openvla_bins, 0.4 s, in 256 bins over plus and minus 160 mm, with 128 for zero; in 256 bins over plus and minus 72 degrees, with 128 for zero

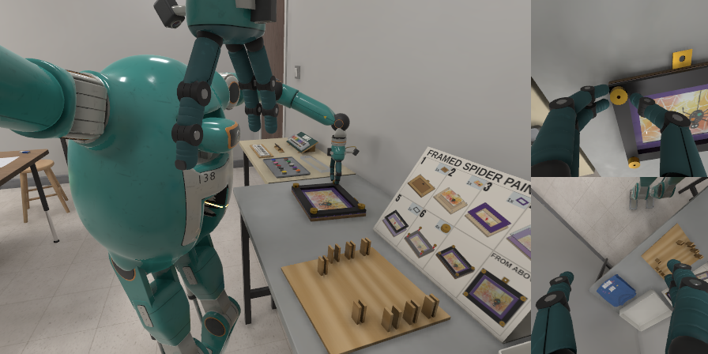R -34 -46 306, 0 93 37, 42 -34 84, 126, tips 0 -75 146, 12 74 147, -12 74 147. L 293 9 1215, 1 94 34, -7 34 -94, 29, tips 0 23 145, 12 -22 146, -12 -22 146. Base. Camera 1264, -1 -93 -37

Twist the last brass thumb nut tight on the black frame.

128 128 128 128 128 128 255 128 128 128 128 128 128 128 128 128 129 128 129 127 46 98 59 128 128 128 128 128 128 128 128 128 128 128 128
